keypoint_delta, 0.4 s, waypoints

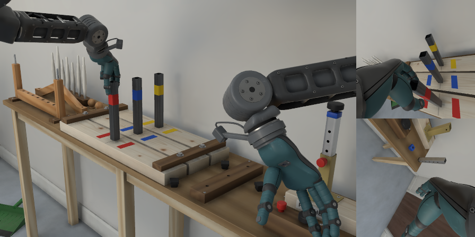R 184 368 552, -10 64 -77, 88 41 23, 96, tips 15 -12 123, 21 106 124, 4 106 125, -13 107 122. L -213 347 1290, 1 100 -2, -15 -2 -99, 43, tips 15 -18 124, 23 -76 125, 7 -76 125, -10 -40 66. Base. Camera 565, 0 33 94, 100 -1 0

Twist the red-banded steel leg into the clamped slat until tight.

R500500500500500500500500500t500500500 L504499494539501530460500476t500487500i500513500m500514500r500501500 B500500500
